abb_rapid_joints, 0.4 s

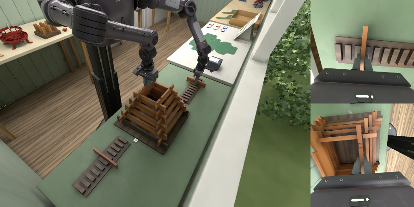R joints 98 4 -114 107 -66 1 87, 345 36 257, 0 0 -100, -97 -24 0, 9. L joints 63 63 -123 58 -33 15 -68, 373 564 37, 0 0 -100, 24 -97 0, 9. Torso joints 930. Base. Camera 854 -426 850, -47 50 -73, 69 72 5
T_ROB_R: MoveAbsJ [98.1,3.9,-113.5,106.9,-65.5,1.1,87.5], vmax, fine, tool0;
T_ROB_R: g_MoveTo 9.2;
T_ROB_L: MoveAbsJ [63.2,62.7,-122.9,58.3,-33.3,14.8,-68.4], vmax, fine, tool0;
T_ROB_L: g_MoveTo 9.3;
Set_torso [929.7];
Set_base [0.0,0.0,0.0];

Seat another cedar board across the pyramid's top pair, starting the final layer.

T_ROB_R: MoveAbsJ [98.0,3.9,-113.7,106.8,-65.4,1.0,87.4], vmax, fine, tool0;
T_ROB_R: g_MoveTo 22.2;
T_ROB_L: MoveAbsJ [63.2,62.7,-122.9,58.2,-33.3,14.9,-68.4], vmax, fine, tool0;
T_ROB_L: g_MoveTo 0.0;
Set_base [0.1,0.0,0.0];
